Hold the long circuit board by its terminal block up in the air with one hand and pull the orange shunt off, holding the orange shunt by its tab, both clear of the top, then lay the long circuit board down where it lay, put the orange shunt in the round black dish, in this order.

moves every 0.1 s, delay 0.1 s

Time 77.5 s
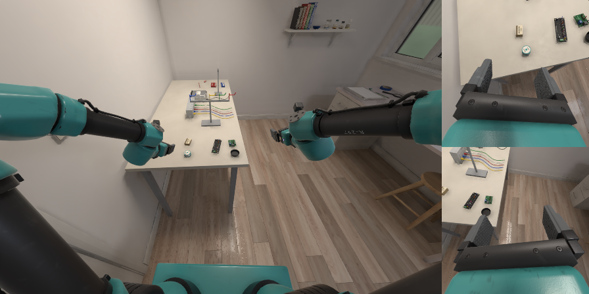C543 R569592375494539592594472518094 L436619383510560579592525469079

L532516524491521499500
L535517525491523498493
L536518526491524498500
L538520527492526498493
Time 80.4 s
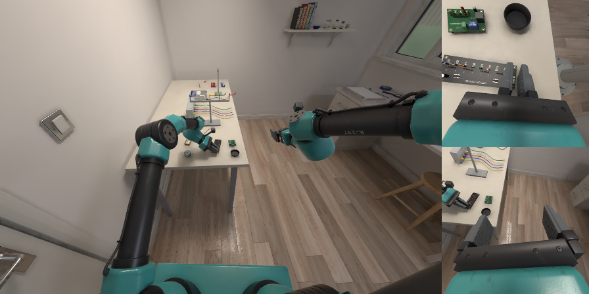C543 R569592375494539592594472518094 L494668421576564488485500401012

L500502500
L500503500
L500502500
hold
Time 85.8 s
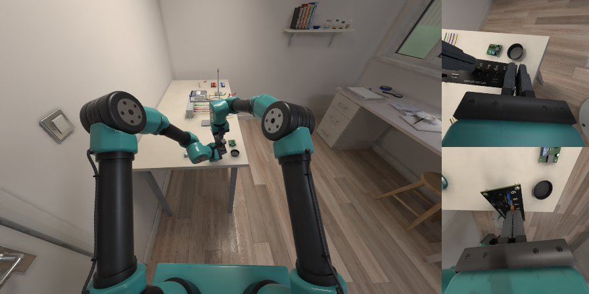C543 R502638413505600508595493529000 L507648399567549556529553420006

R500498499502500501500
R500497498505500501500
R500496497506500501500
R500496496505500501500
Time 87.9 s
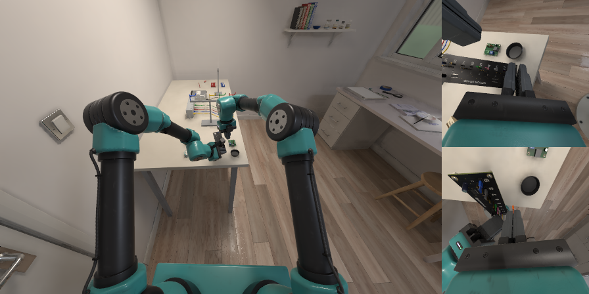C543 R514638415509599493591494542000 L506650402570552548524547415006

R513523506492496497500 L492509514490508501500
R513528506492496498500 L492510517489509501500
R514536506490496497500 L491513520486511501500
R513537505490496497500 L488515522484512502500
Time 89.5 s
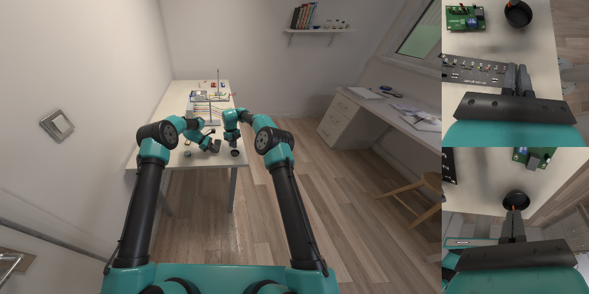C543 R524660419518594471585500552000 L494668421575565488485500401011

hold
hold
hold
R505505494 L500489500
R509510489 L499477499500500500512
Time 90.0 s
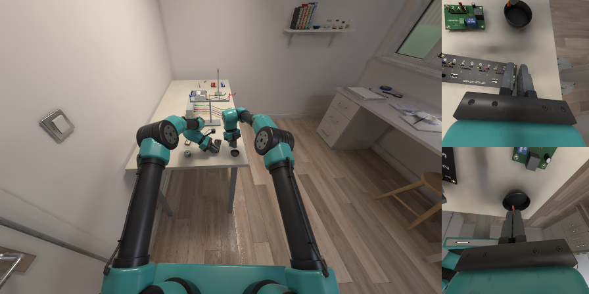C543 R525661418518594471585500552000 L494667421575564488485498401010

R510512489 L495468495
R508514490 L489464490500500500530
R505514494 L484456486
R501512498 L483455485500500500522
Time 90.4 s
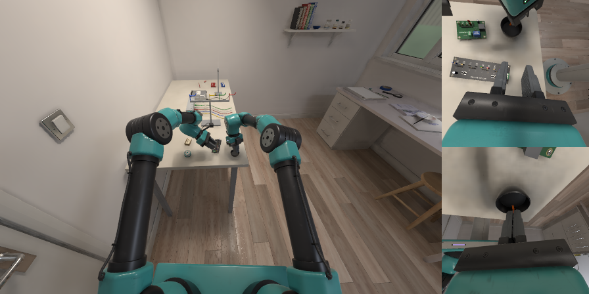C543 R528667414518594471586500552000 L490651417576564488485499401037

R500510499 L485462487
R500507500 L489473490
R500504500 L494486494
hold
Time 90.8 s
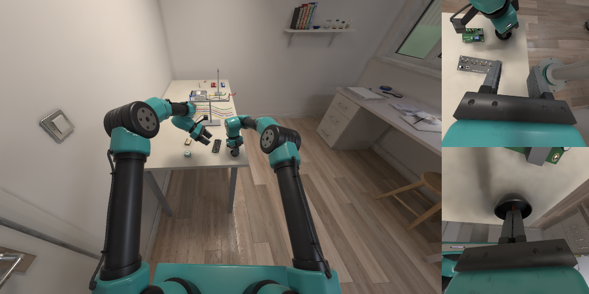C543 R528670414518594471585500552000 L485639413575565488485499401050

hold
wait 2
R500501500500500500512
hold
hold
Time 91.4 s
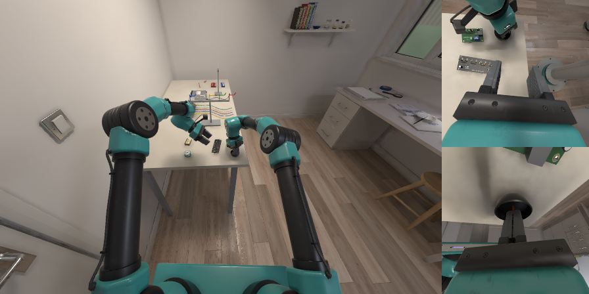C543 R528670414518594471585500552006 L485639413575564488485499401050

hold
R500494500
R500485500
R503477498500500500507
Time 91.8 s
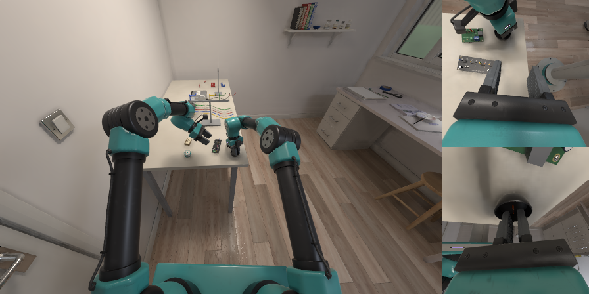C543 R528669414518594471585500552012 L485639413575564488485499401050

R507474493
R513472487500500500515
R518470482
R522469480500500500516
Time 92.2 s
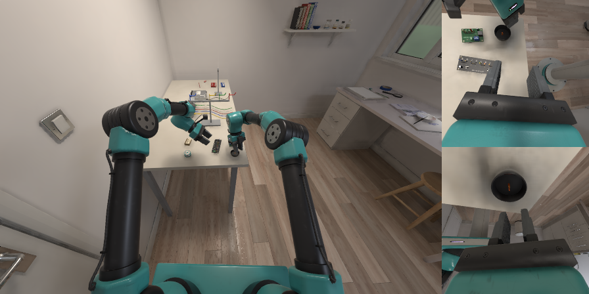C543 R532657410518594471585499552032 L485639413576564488485499401050

R522469479
R519473482499500500509
R514480487
R509489492
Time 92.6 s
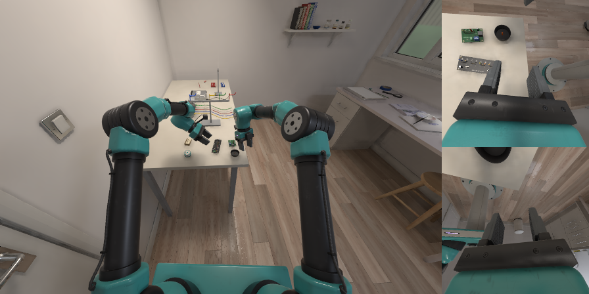C543 R541645401518594471585500552050 L485639413576564488485499401050

hold
R501500499
hold
hold
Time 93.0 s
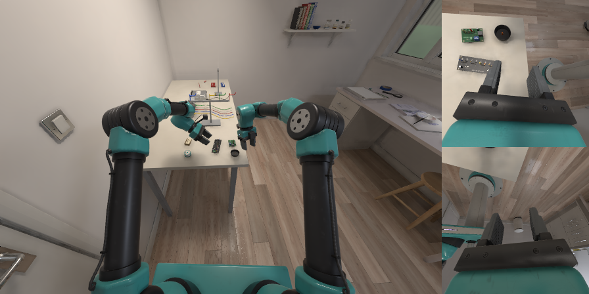C543 R542643400518594471585500552050 L485639413575564488485499401050

hold
hold
hold
hold
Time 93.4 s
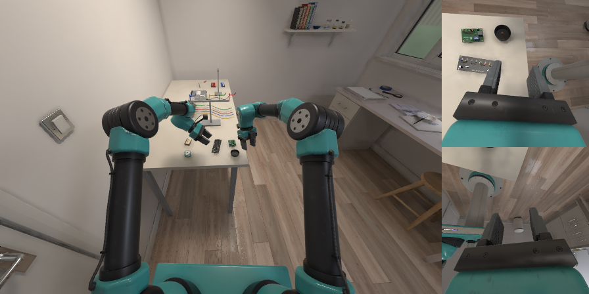C543 R542643400518594471585500552050 L485639413575564488485499401050

hold
hold
hold
hold
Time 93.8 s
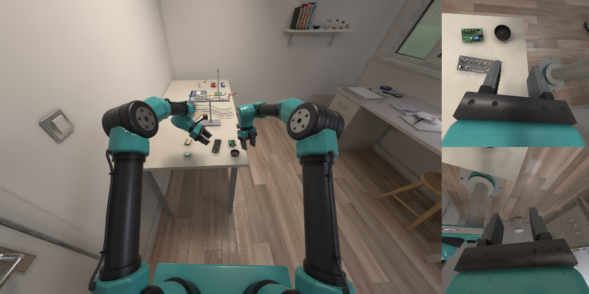C543 R542643400518594471585500552050 L485639413575564488485499401050

done
